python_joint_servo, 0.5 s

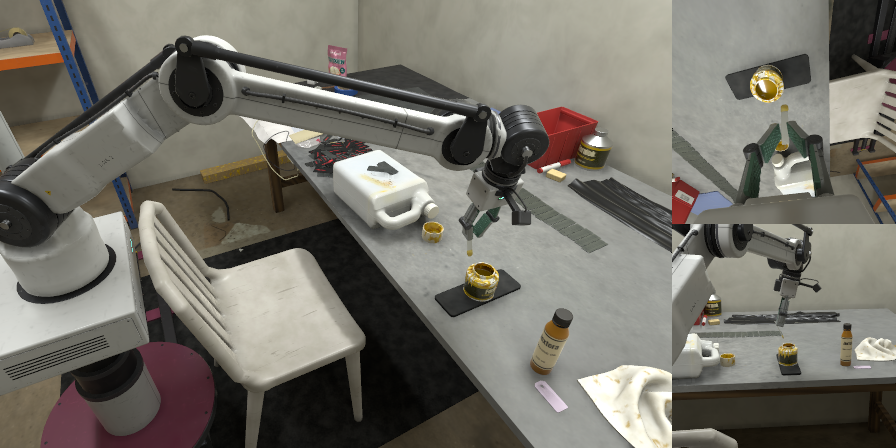R joints 28 60 103 12 95 68, 820 -357 164, 2 22 -98, -100 8 0, 11. Torso joints 201. Base. Camera 273 -856 713, 34 72 -60, 90 -44 -2
arm.servo_j([0.483, 1.039, 1.804, 0.206, 1.659, 1.179])
arm.gripper.move(0.011)
torso.move(0.201)
base.move(0.000, 0.000, 0.000)

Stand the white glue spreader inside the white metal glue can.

arm.servo_j([0.572, 1.208, 1.725, 0.476, 1.695, 1.329])
arm.gripper.move(0.009)
